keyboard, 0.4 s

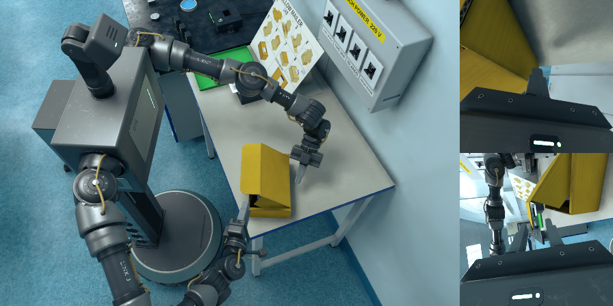R -5 1072 426, 25 19 95, 11 97 -22, 36. L 191 1171 579, -31 69 -66, 90 0 -43, 0. Base. Camera 2121, -5 86 51, 100 5 0

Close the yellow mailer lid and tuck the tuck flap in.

R> d10 r10 w3 k5 e9 j9 z39 L> a9 f5 s1 k1 e2
